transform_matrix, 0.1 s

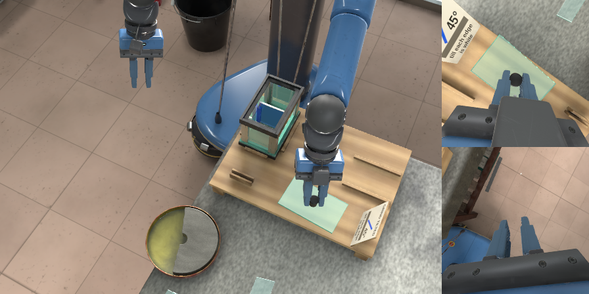R 517 -139 180, 37 6 -93, 60 -77 19, 22. L 566 334 97, 33 16 -93, 44 -90 0, 20. Base. Camera 1060 408 1091, -44 -27 -85, -49 87 -3
right matrix: 0.706 0.605 0.368 0.517 0.630 -0.774 0.064 -0.139 0.324 0.186 -0.928 0.180; gripper: 0.022
left matrix: 0.836 0.443 0.325 0.566 0.412 -0.897 0.162 0.334 0.363 -0.001 -0.932 0.097; gripper: 0.020
base: 0.000 0.000 0.000

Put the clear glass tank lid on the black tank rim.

right matrix: 0.706 0.605 0.368 0.517 0.629 -0.774 0.065 -0.140 0.324 0.186 -0.928 0.181
left matrix: 0.887 0.305 0.345 0.558 0.284 -0.952 0.112 0.324 0.363 -0.001 -0.932 0.125; gripper: 0.000
